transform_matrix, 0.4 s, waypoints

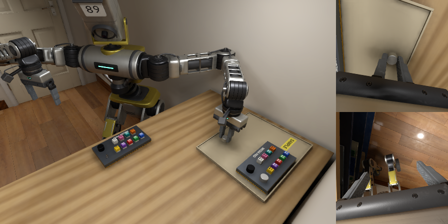R 306 -174 138, 0 0 -100, 0 -100 0, 110. L 180 543 34, 0 0 -100, -51 -86 0, 23. Base. Camera 775 509 563, -76 -26 -59, -32 95 0
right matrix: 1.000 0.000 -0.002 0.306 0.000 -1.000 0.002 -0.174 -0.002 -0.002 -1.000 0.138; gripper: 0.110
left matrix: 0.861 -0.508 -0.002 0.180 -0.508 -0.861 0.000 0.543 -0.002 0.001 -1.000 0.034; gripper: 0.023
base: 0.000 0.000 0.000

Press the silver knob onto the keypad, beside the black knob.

left matrix: 0.861 -0.509 -0.001 0.213 -0.509 -0.861 0.000 0.488 -0.001 0.000 -1.000 0.067; gripper: 0.000
